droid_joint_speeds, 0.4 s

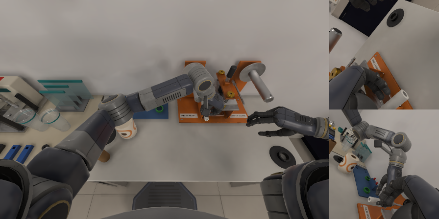R joints 97 38 -42 103 107 -113 -57, 313 -339 262, 24 41 -88, 44 76 47, 49, tips 15 15 125, 24 79 126, 6 79 125, -10 40 66, -21 39 59. L joints -13 68 -65 69 61 -72 -23, 442 -206 182, 19 11 -98, 3 99 12, 28, tips 15 -25 125, 24 -68 125, 6 -68 125, -10 -41 65, -22 -39 59. Torso joints 580. Base. Head 0 54. Camera 106 -2 671, 58 0 -81, 0 -100 0

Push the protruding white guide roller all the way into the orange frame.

[0.00, 0.00, 0.00, 0.00, 0.00, 0.00, 0.00, 0.49, 0.000, 0.000, 0.000, 0.000, 0.000, 0.000, 0.000, 0.000, 0.000, 0.000, 0.000, 0.000, 0.000, 0.000, 0.000, 0.12, -0.15, -0.31, 0.67, -0.76, 0.09, 0.47, 0.70, 0.000, 0.000, 0.000, 0.000, 0.000, 0.000, 0.000, 0.000, 0.000, 0.000, 0.002, 0.002, 0.000, 0.000, 0.000, 0.000, 0.000, 0.000, 0.000, 0.00, 0.00]
